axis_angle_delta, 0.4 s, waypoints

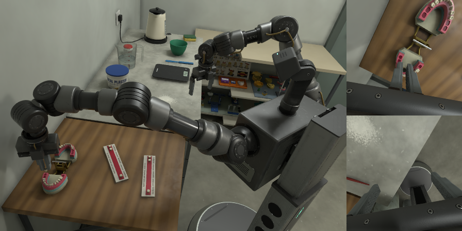R 454 61 120, 0 0 -100, 0 -100 0, 110. L 364 801 87, 0 -1 -100, -37 -93 0, 8. Base. Camera -296 838 774, 61 -51 -61, -58 -81 10

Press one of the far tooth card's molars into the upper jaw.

right position: -0.1 -0.1 0.0
left position: 0.3 1.1 0.0; rotation: 0.14 -0.11 -0.98 1.0; gripper: 0.6
base: 0.0 0.0 0.0
